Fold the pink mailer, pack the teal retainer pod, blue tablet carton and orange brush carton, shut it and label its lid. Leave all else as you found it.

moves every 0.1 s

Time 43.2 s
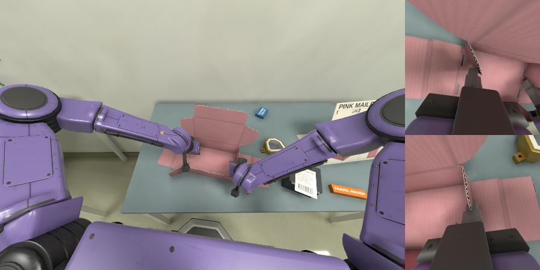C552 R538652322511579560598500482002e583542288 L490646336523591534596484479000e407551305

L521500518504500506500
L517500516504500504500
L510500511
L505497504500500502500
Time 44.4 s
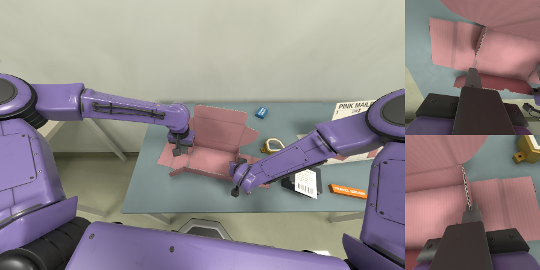C552 R538652322511579560598500482002e584542288 L474631327500600498598499479000e403544299

L466499452482500505500e475502484
L481501442486500504500e483499487
L494506437489500503500e491498492
L500515440490500503500e498501500
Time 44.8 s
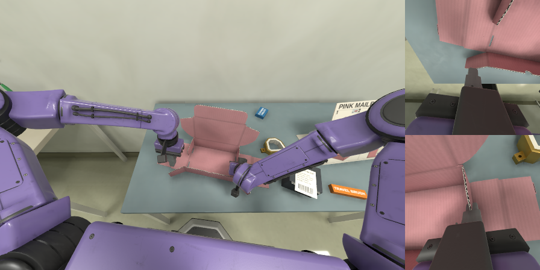C552 R538652322511579560598500482002e584542288 L466631310496598481598500479000e395544295

L505532457e509509512
L509544477e518516521
L509539492498500500500
hold
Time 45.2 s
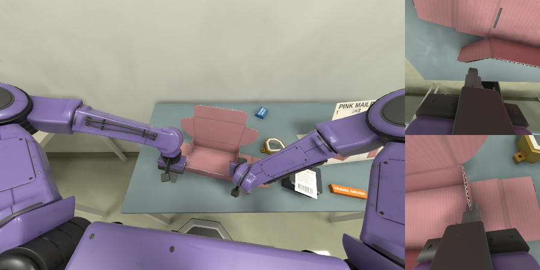C552 R538652322511579560598500482002e583542288 L468643299494597475598500479000e400547299

hold
L501502500
hold
hold
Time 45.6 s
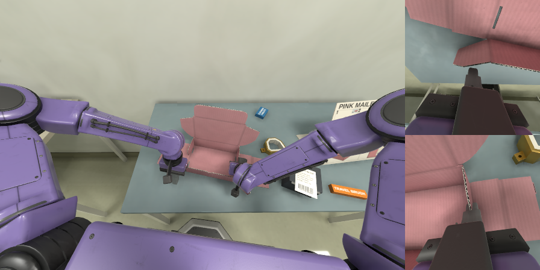C552 R538652322511579560598500482002e583542288 L468645298495597475598500479000e400548300

L495499515
L489498529
L485496539
L485496539501500500500e491505496
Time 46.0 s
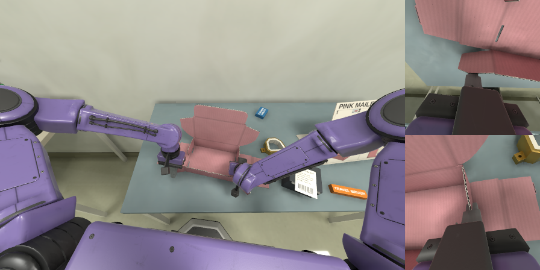C552 R538652322511579560598500482002e583542288 L465644307495597475598499479000e399549299

L489496536504500500500e493504497
L495497533507500499500
L505498530509500498500
L515498526510500498500
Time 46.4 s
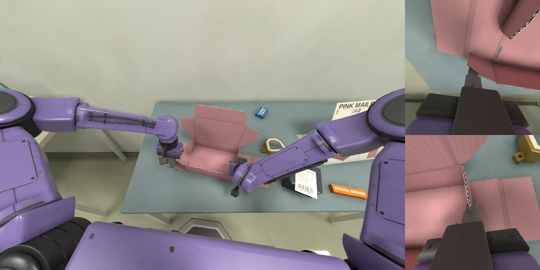C552 R538652322511579560598500482002e584542288 L464643317497598482598500479000e397550299

L523498521510500498500
L528499518510500498500
L532501518510500498500e521498512
L535503520510500497500
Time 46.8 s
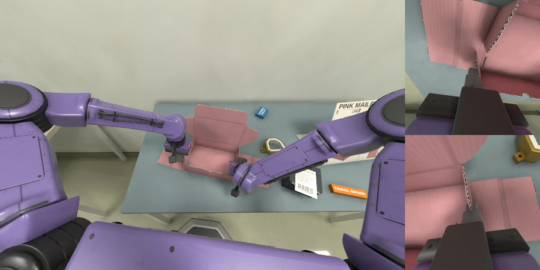C552 R538652322510579560598501482002e584542288 L473642323498600493598500479000e403548302

L536505517509500498500
L535506511506500498500
L531507499504500499500
L528508489e522502509
